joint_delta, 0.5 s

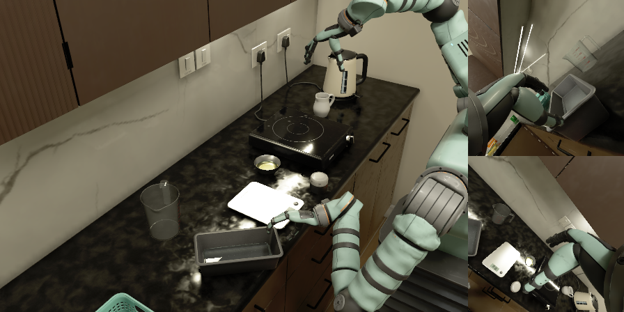R joints 148 39 -91 81 -101 104 -142, 403 38 550, 0 0 -100, 100 0 0, 81, tips 13 -10 103, 18 89 104, 3 90 105. L joints 16 31 -47 127 9 -143 131, 401 243 109, 45 41 -80, -59 -54 -60, 58, tips 13 -4 105, 18 -74 106, 4 -76 105. Torso joints 319. Camera -65 1087 1023, 49 -67 -56, -82 -58 -2

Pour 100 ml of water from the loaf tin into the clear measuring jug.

R500500500499500501499500 L491517435400459573580476t500484499i500512499m500510500
